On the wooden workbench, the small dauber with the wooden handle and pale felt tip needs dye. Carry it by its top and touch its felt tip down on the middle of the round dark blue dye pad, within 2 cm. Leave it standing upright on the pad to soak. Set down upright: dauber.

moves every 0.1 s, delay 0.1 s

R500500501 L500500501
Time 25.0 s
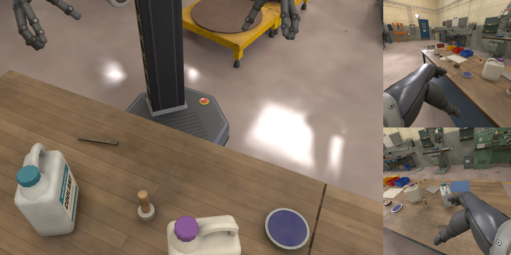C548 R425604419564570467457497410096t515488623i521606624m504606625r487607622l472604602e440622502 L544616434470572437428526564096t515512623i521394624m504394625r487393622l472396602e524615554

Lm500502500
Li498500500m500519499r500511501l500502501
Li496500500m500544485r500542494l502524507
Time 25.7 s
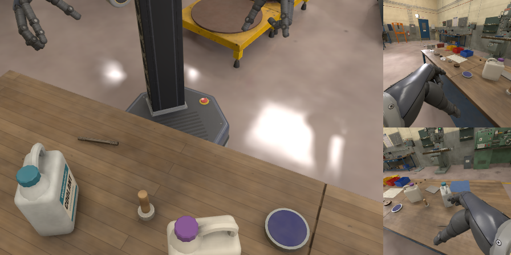C548 R425604419564570467457497410096t515488623i521606624m504606625r487607622l472604602e440622503 L544616434470572437427526564072t515512623i516396624m506455586r490460582l478458588e524615554

Lm500501493
Lm500500495r500500495l501500494
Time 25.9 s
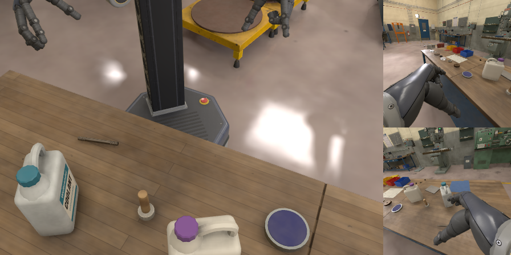C548 R425604419564570467457497410096t515488623i521606624m504606625r487607622l472604602e440622503 L544616434470572437427526564071t515512623i516395624m506457579r490460571l478461563e524615554

R500501501 L500501500r500500498l500500498
R500505501e500506500 L500505500r500500498e500506500
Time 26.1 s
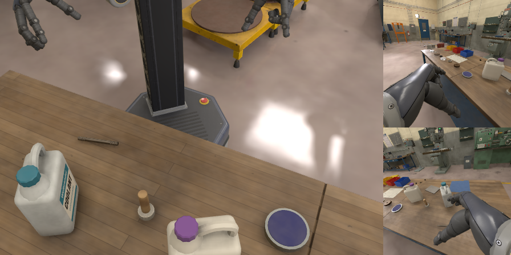C548 R425604419564570467457497410096t515488623i521606624m504606625r487607622l472604602e440622503 L544616434470572437427526564072t515512623i516395624m506456575r490461569l479461560e524615554

R500512501e499514498 L500511501r500500498e500513500
R500517500e499519498 L500517501e500519500
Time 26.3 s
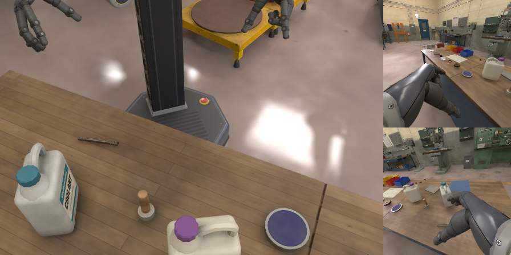C548 R425606419564570467457497410096t515488623i521606624m504606625r487607622l472604602e441623503 L544618434470572437428526564072t515512623i516395624m506456574r490461568l478461560e524616554

R500521500e501519502 L500522501e500519501
R500525501e502518506 L500525501r500499499e499518503
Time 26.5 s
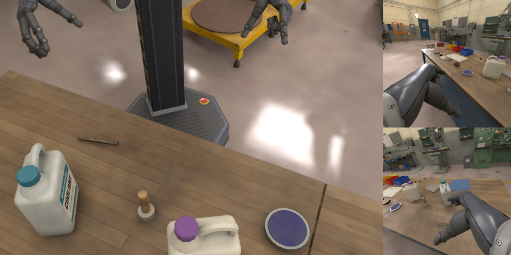C548 R425609419564570467457497410096t515488623i521606624m504606625r487607622l472604602e440627503 L544621434470572437428526564072t515512623i516395624m506456574r490461567l478461560e524620554

R500524501e502519506 L500524501e499519502
R500520501e500520501 L500521501e500520500
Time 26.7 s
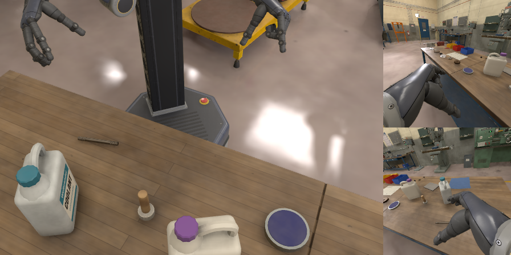C548 R425616419564570467457497410096t515488623i521606624m504606625r487607622l472604602e441631504 L544628434470572437428526564072t515512623i516395624m506456574r490460566l478461560e524624555

R500519501e500520499 L500519501e500520500
R500518500e499520498 L500517500e500520499
